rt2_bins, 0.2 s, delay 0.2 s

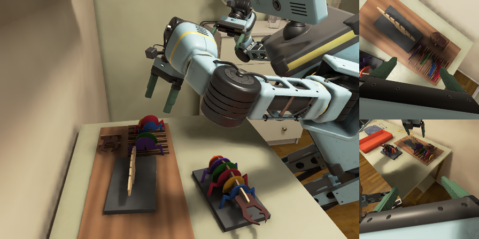R 382 -186 268, 32 73 -60, 94 -31 13, 110. L 555 232 181, 29 26 -92, 67 -75 0, 110. Base. Camera 369 927 519, 15 -86 -49, -98 -17 1

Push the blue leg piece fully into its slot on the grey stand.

0 128 128 128 128 128 128 0 144 108 123 125 132 124 107 128 128 128
